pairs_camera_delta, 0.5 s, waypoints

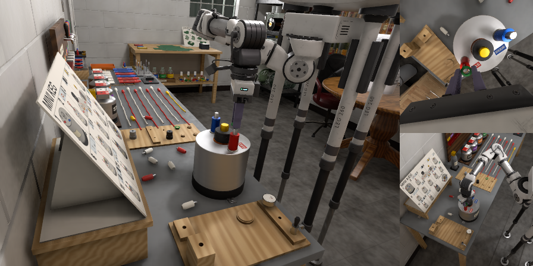R 100 -32 709, -7 90 43, 5 -43 90, 24. Base. Camera 518, 7 -90 -43

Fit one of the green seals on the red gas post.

position x=-1 y=+12 z=+1 grip=-10 | base forward=+0 left=+0 turn_left=+0.0
